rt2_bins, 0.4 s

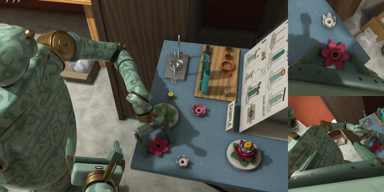R 344 -78 1223, -48 82 -31, 85 35 -40, 110. L 443 143 867, 40 -37 -84, -69 -72 -1, 101. Camera 629 -407 1946, -22 56 -80, 96 29 -7

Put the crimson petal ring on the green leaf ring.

0 128 128 128 128 128 128 0 128 128 128 128 128 129 123
